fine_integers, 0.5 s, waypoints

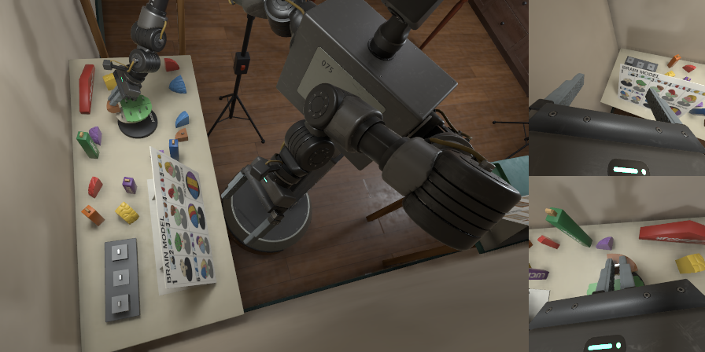R 463 -591 949, 61 -20 -76, -31 -95 0, 11. L 512 59 1331, 71 -1 -71, -32 -89 -31, 110. Base. Camera 690 130 1955, -41 -15 -90, -70 68 21
46300,-59132,94904,28147,-4513,10265,1075,51201,5949,133086,-26776,6379,-11151,11000,0,0,0

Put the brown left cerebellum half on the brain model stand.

45708,-58968,94228,28148,-4478,10267,22,51186,5954,133085,-26776,6376,-11151,11000,0,0,-2
